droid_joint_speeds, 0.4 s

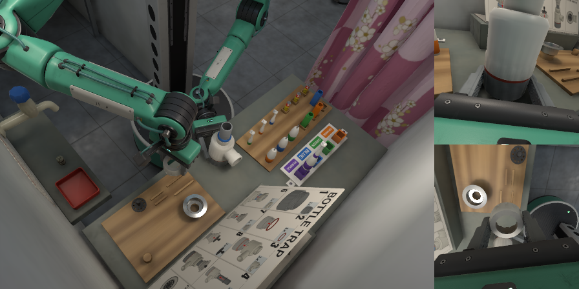R joints 56 55 -67 98 70 -87 105, 574 -352 979, 0 -2 -100, -91 -42 1, 53. L joints 12 -8 -63 61 -91 -48 108, 537 -175 820, 97 -23 -9, -23 -97 1, 71. Torso joints 787. Base. Camera 887 -514 1696, -37 34 -86, 52 85 11

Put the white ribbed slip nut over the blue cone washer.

[0.12, -0.30, -0.04, 0.20, -0.03, -0.23, 0.46, 0.57, 0.00, 0.00, 0.00, 0.00, 0.00, 0.00, 0.00, 0.41, 0.001, 0.000, 0.000, 0.000]
